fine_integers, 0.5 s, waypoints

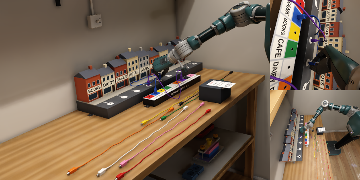R 733 -135 79, 53 -44 -73, 64 77 -1, 3, tips 17 29 125, 17 50 125, 6 45 62, -10 44 55, -22 42 50. Base. Camera -220 1153 550, 62 -71 -32, -77 -64 -8
73295,-13519,7890,8096,22698,-3371,276,1702,2949,12525,1694,4962,12461,627,4490,6214,-1011,4367,5531,-2230,4205,5040,0,0,0

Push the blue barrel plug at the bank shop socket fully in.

73194,-13738,7040,8074,22723,-3490,0,1907,6856,10724,2492,1570,10162,625,4492,6292,-1021,4388,5507,-2198,4203,5037,1,1,1
